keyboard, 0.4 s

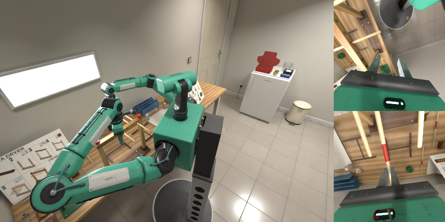R -405 681 914, -1 100 0, -66 0 -75, 9. L -256 594 574, 1 100 -1, 32 -1 -95, 50. Base. Camera 1865, -1 59 81, 100 2 0

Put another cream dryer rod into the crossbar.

R> d30 s25 x1
